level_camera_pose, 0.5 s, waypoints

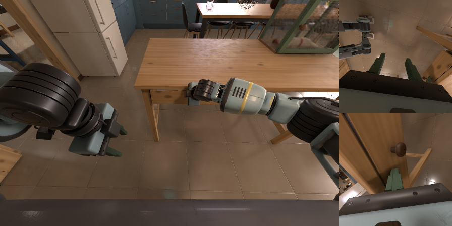R 103 454 476, -17 75 64, -3 64 -77, 0. L -148 319 139, 17 98 9, 3 -9 100, 55. Base. Head 0 52. Camera 1192, 0 79 62, 100 0 0
R526613369483575564497564423000 L463580285517598509503491600055 B500500500 E500500

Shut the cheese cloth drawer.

R526614371483576563498563423000
